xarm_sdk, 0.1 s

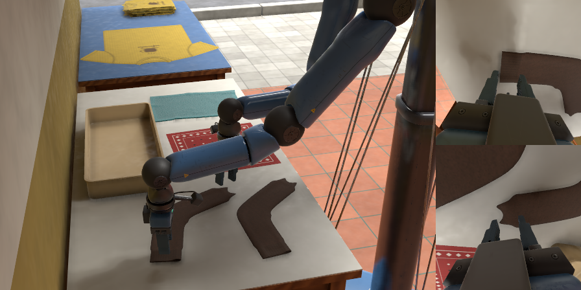R 453 18 52, 8 6 -100, 78 62 10, 40. L 612 330 54, 0 -10 -99, -2 -99 10, 40. Base. Camera 456 1415 909, 1 -88 -47, -100 0 -2
right.set_servo_cartesian([453.0, 18.2, 52.5, 174.4, 0.0, 128.8])
right.set_gripper_position(363)
left.set_servo_cartesian([611.9, 329.8, 53.7, 174.2, -0.2, -1.4])
left.set_gripper_position(363)
base.move(0.0, 0.0, 0.0)

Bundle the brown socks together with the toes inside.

right.set_servo_cartesian([452.3, 17.3, 34.0, 174.4, 0.0, 128.8])
left.set_servo_cartesian([612.3, 328.3, 35.6, 174.4, -0.6, -1.4])
base.move(0.0, 0.1, 0.0)
